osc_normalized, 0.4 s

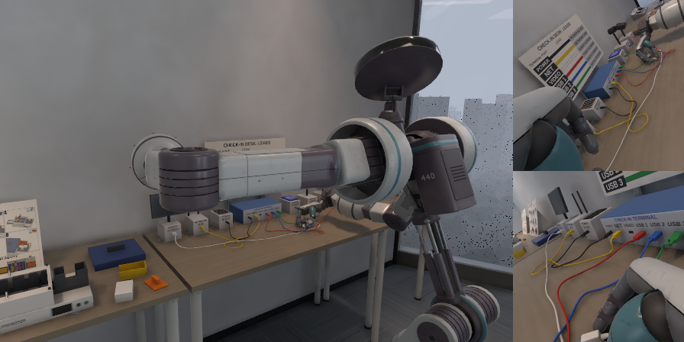R 726 -224 816, -52 64 -57, 79 61 -4, 5, tips 22 40 154, 24 77 156, 9 54 93. L 595 493 1086, 14 -10 -98, -60 78 -17, 9, tips 24 -38 133, 26 -80 135, 9 -54 93. Base. Camera -509 935 1425, 81 -56 -18, -57 -82 0

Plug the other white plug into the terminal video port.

[0.000, -0.001, -0.007, 0.000, 0.000, 0.000, 1.00, 0.004, 0.025, 0.001, 0.007, -0.038, 0.001, 0.000, 0.000, 0.000, 0.000, 0.000, 0.000, 0.000, 0.000, 0.000, 0.85, 0.000, 0.000, 0.000, 0.000, 0.000, 0.000, 0.000, 0.000, 0.000, 0.000, 0.000, 0.000]
